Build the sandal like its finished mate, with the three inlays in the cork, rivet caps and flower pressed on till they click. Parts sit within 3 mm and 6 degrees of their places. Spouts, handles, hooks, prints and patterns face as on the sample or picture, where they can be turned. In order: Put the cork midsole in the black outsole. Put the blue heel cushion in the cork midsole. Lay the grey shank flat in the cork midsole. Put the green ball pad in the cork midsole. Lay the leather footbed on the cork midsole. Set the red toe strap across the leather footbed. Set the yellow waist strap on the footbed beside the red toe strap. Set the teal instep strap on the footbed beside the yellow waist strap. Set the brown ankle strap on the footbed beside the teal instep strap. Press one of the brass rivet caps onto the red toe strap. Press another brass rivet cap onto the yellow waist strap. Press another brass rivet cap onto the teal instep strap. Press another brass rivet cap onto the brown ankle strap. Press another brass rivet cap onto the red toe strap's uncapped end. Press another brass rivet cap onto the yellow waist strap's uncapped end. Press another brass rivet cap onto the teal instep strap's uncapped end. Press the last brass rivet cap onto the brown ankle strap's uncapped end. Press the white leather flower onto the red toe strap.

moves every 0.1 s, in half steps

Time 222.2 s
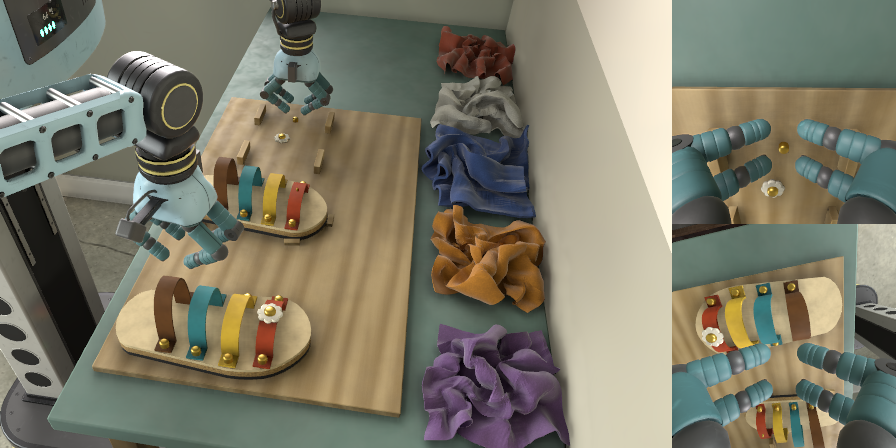C543 R459630371500600499405500531020t519482609i519518609m481518609r481482609e410563315 L486661498500600500599500486020t518518609i519482609m481482609r481518609e446574555

L498522500
L498514500500500500500
hold
hold
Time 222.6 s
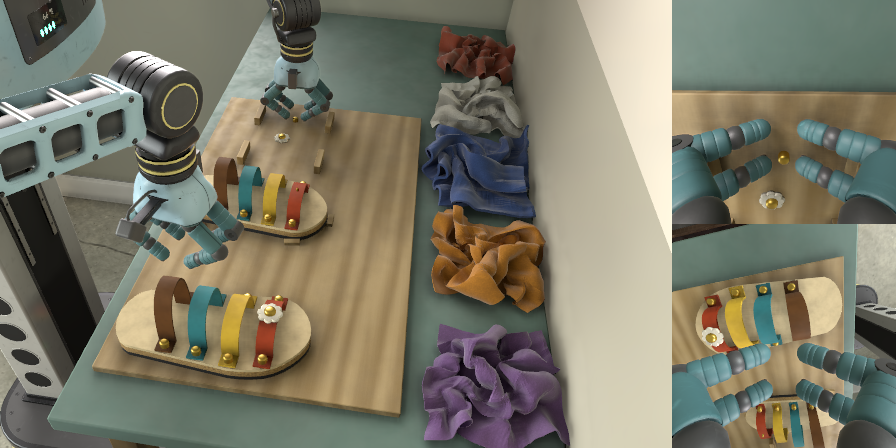C543 R459630371500600499405500531020t519482609i519518609m481518609r481482609e410563315 L486664498500600500599500486020t518518609i519482609m481482609r481518609e447575554

hold
hold
Lt500495500i500505500m500505500r500495500
hold
Lt500495500i500505500m500505500r500495500
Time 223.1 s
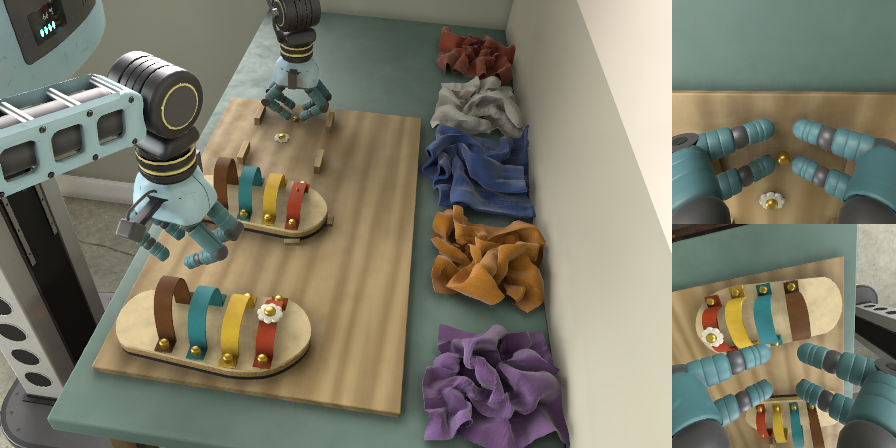C543 R459630371500600499405500531020t519482609i519518609m481518609r481482609e410563315 L486664498500600500599500486012t518514609i519486609m481485609r481514609e447575554

Lt500495500i500505500m500505500r500495500
Lt500495500i500505500m500505500r500495500
Lt500495500i500505500m500505500r500495500
Lt500495500i500505500m500505500r500495500
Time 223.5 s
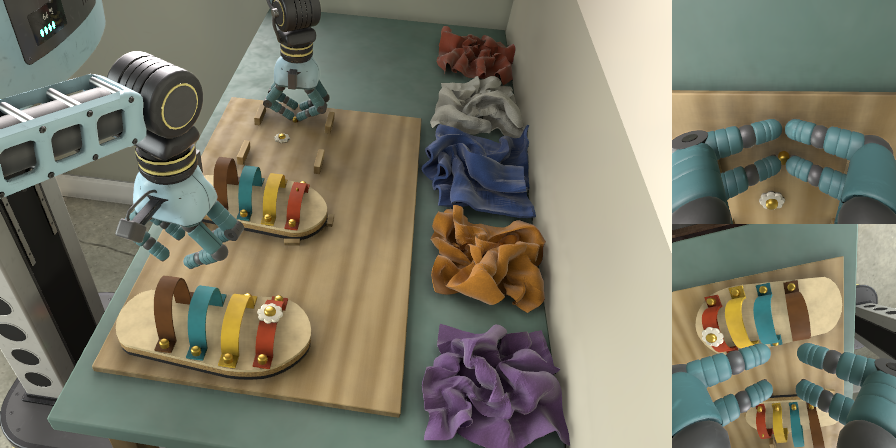C543 R459630371500600499405500531020t519482609i519518609m481518609r481482609e410563315 L486664498500600500599500486000t518508609i519491609m481490610r481509609e447575554

Lt500496500i500505500m500500499r500500499
Lt500499499i500501499m500502498r500498498
Lt500500498i500501498m500503497
L500498500m500503498r500497498
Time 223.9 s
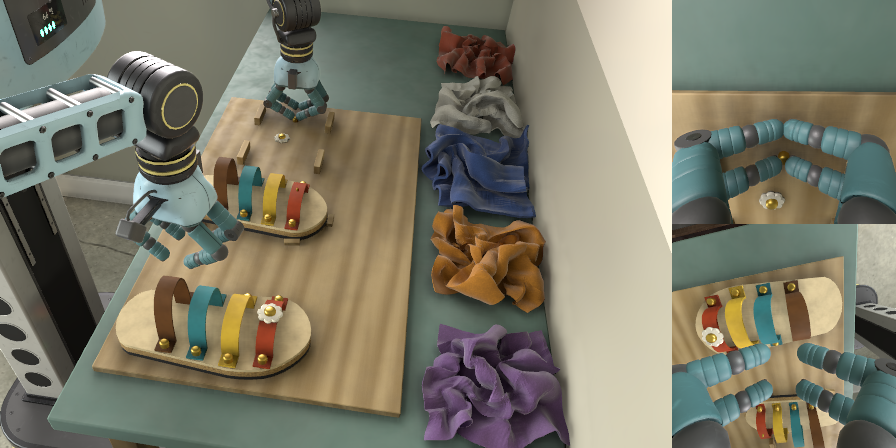C543 R459630371500600499405500531020t519482609i519518609m481518609r481482609e410563315 L486664498500600500599500486000t518507609i519493609m481491609r481509609e447575554

L500496500t500498499i500502499m500504499r500496499
L497486496i500502499
L492472489m500503499r500497499
L483464466500498500500
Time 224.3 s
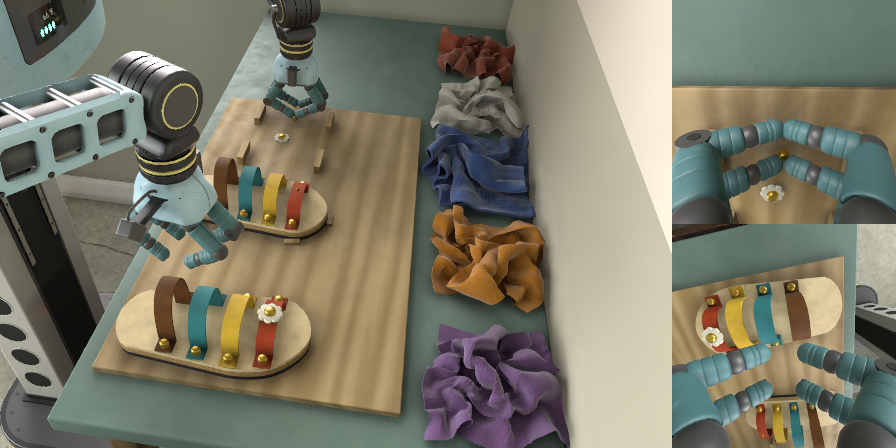C543 R459630371500600499405500531020t519482609i519518609m481518609r481482609e410563315 L486661497500600500599500486000t518506609i519493608m481492610r481508609e446574554

L469462436500494500500
L457466409500492500500
L449472392500490500500e558502452
L446478384500490500500e568502438
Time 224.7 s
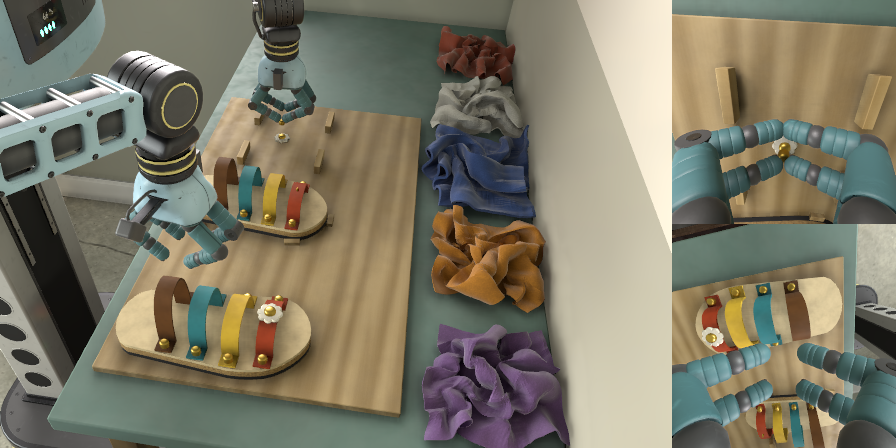C543 R459630371500600499405500531020t519482609i519518609m481518609r481482609e410563315 L479656483500600500600500490000t518506609i519493608m481492610r481508609e452574550

L445482380498490500500
L443486381498490500500
L443488379498490500500
L444492385498490500500
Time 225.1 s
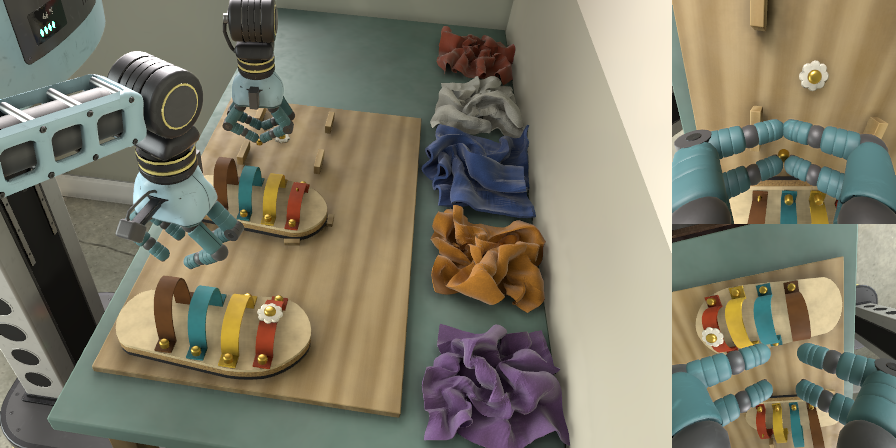C543 R459630371500600499405500531020t519482609i519518609m481518609r481482609e410563315 L471654463500600500600500496000t518506609i519493608m481492610r481508609e463576538

L449496392498490500500
L455498407498492500500e542514409
L463498424498494500500t500499499e530514425
L473498449e519508447
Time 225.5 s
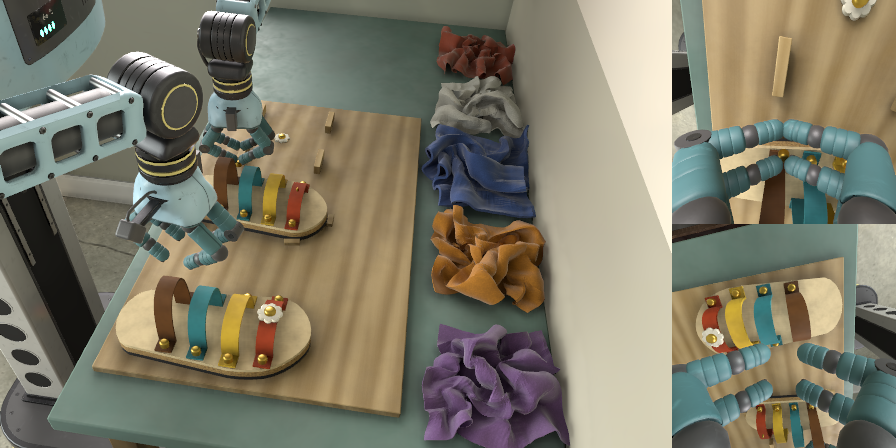C543 R459631371500600499405500531020t519482609i519518609m481518609r481482609e410563315 L464654448500600500600500500000t518506609i519493608m481492610r481508609e471579523

L484498472i500501499
L492500489500498500500
Lt500500499
hold
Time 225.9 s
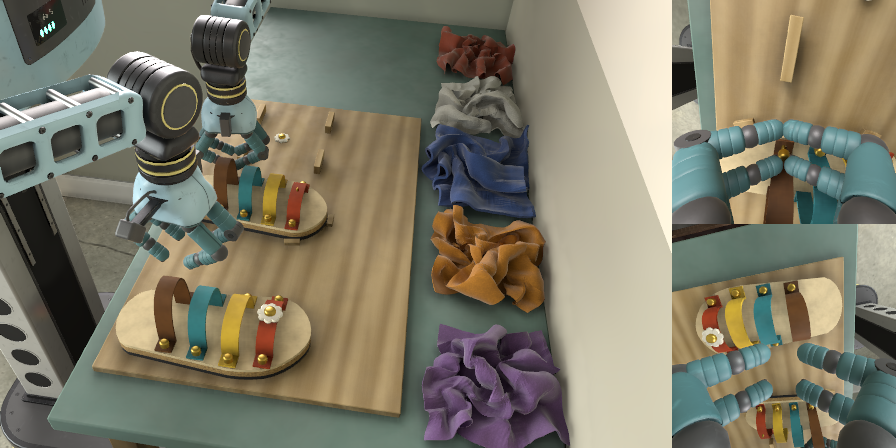C543 R459630371500600499405500531020t519482609i519518609m481518609r481482609e410563315 L463654446500600500600500501000t518506608i519493608m481492610r481508609e472580519

hold
Lt500499500
Lt500498500i500502499
hold
L499500504
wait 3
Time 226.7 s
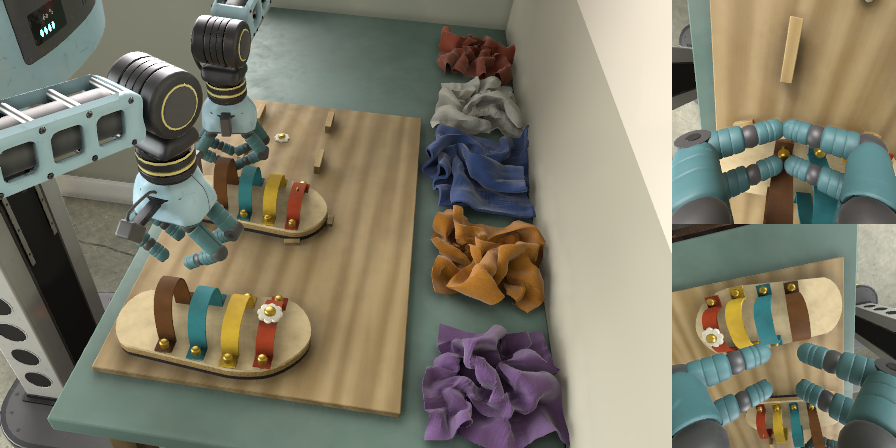C543 R459631371500600499405500531020t519482609i519518609m481518609r481482609e409563315 L463654446500600500600500501000t518506609i519493608m481492610r481508609e472580519

hold
L499504496
L499506492
L497510492t500500499
L497512496
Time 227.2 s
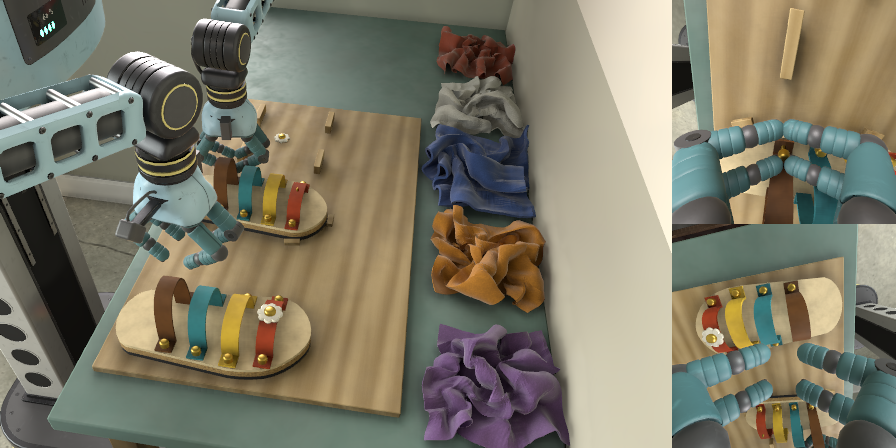C543 R459631371500600499405500531020t519482609i519518609m481518609r481482609e410563315 L463655445500600500600500501000t518506609i519493608m481492610r481508609e472581518

L498512500
L498512502
L498516502t500498499
L498518500
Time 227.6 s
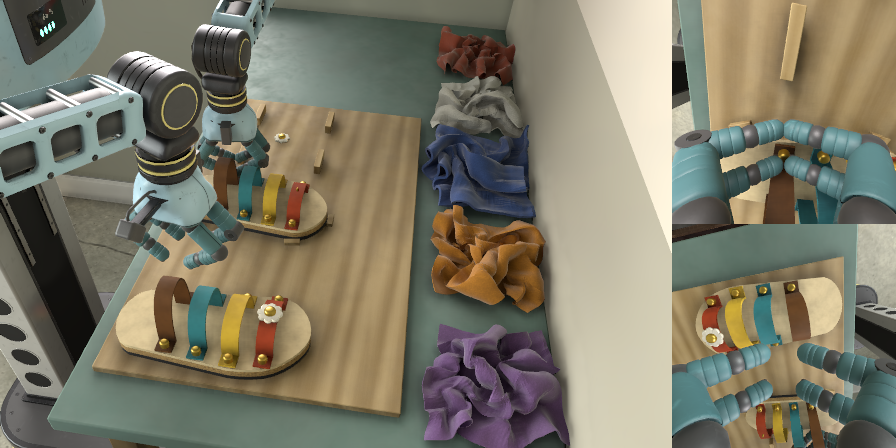C543 R459630371500600499405500531020t519482609i519518609m481518609r481482609e410563315 L463657445500600500600500501000t518506608i519493608m481492609r481508609e472582518

L498522500
L498524502
L498528502t500499500i500501499
L500528502
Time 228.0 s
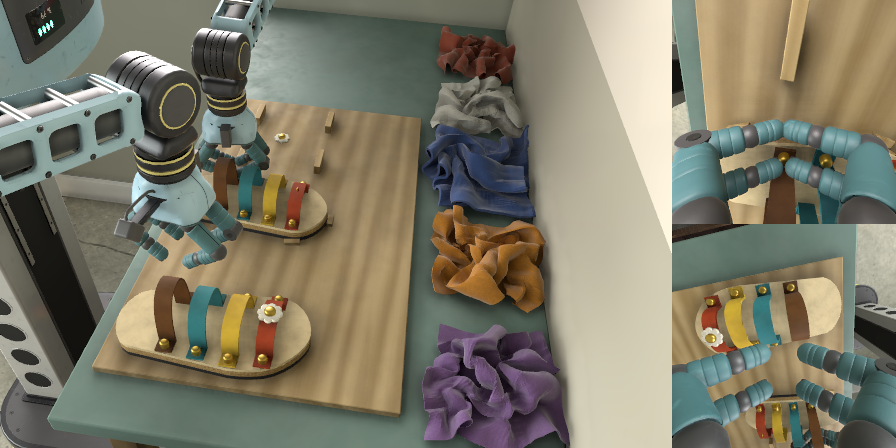C543 R459630371500600499405500531020t519482609i519518609m481518609r481482609e410563315 L462658444501600499600499501000t518506609i519493608m481492606r481509607e472583518

L500528502
L500528502
hold
L498526502504500501500
L498514502
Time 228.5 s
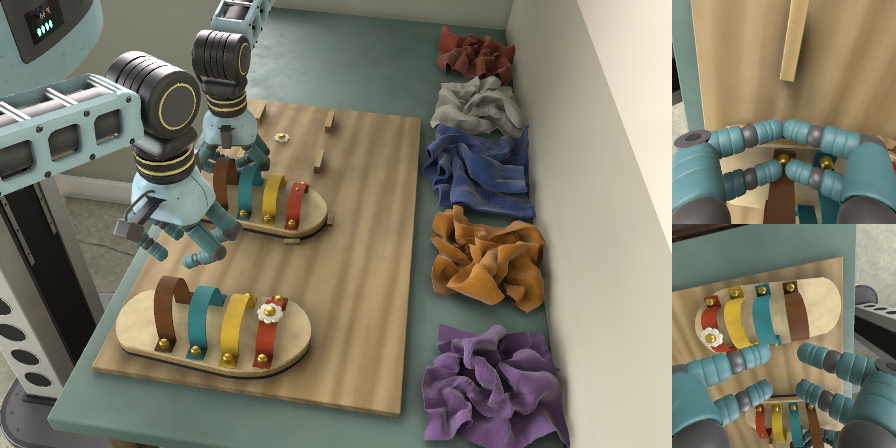C543 R459630371500600499405500531020t519482609i519518609m481518609r481482609e410563315 L463659444501600498600499501000t518506609i519493608m481491604r481509605e472583518

L498502502
L498490502
L498484502
L498484502t500499499i500502499
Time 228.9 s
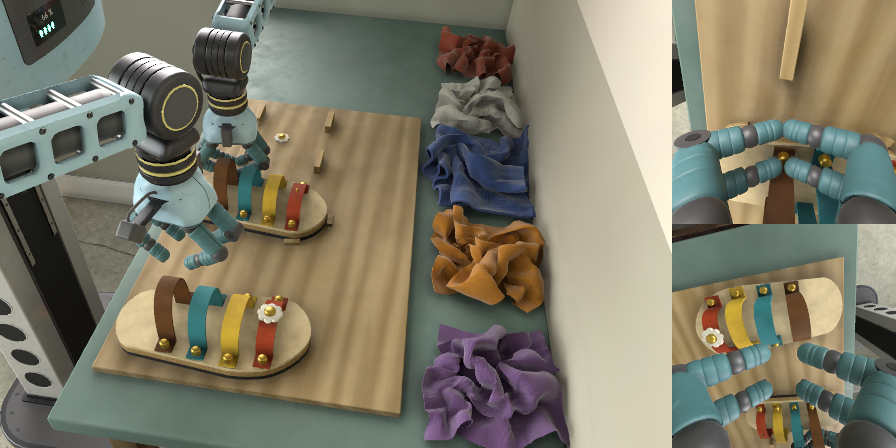C543 R459631371500600499405500531020t519482609i519518609m481518609r481482609e410563315 L463658444500600499600500501000t518506609i519493608m481491608r481508608e472583518

hold
hold
L498496502
hold
